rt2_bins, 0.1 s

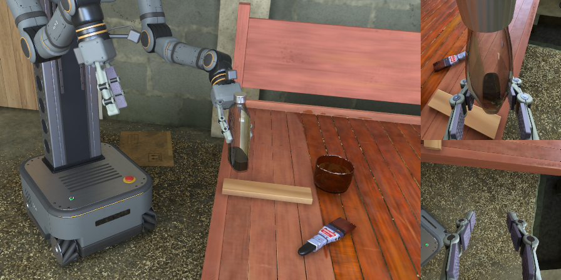R 601 -152 330, 32 15 -93, 73 -67 15, 52. L 686 147 216, 76 -26 -59, -38 -92 -8, 41. Camera 1392 -544 686, -68 58 -45, 62 78 6

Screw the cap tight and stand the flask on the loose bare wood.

0 128 128 128 128 128 128 129 129 138 123 127 129 142 179
